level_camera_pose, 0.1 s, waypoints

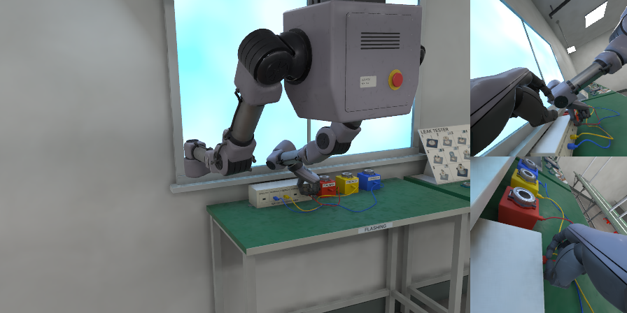R 283 526 1634, -3 100 7, 99 4 -11, 0, tips 14 39 108, 21 53 110, 5 44 69, -12 41 61, -27 39 55. L 44 355 1522, 78 55 30, -39 80 -46, 9, tips 15 -29 125, 22 -63 125, 5 -43 74, -11 -40 66, -27 -37 59. Base. Camera 555, -1 21 98, 100 4 0
R571631659497600507599504489000t500500500i500500500m500500500r500500500l500500500 L511589631578555530461580454009t500500500i500500500m500500500r500500500l500500500 B500500500

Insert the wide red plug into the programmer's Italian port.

R570630660496600507599505489000t502504498i500496498l500499499 Lt500499500i500500501
